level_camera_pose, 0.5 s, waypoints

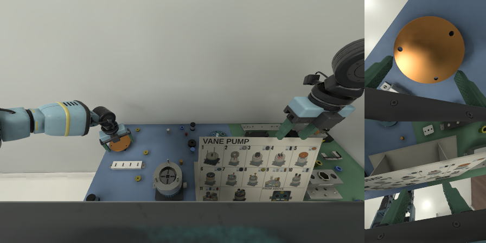R 324 303 239, 0 100 0, 100 0 1, 59. L -329 586 396, 0 100 0, 86 0 51, 110. Base. Head 0 46. Camera 622, 0 72 70, 100 0 0
R581576310500600500600500501059 L418647349500600500586500551110 B500500500 E500500

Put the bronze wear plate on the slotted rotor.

L417648351501600500586499551110
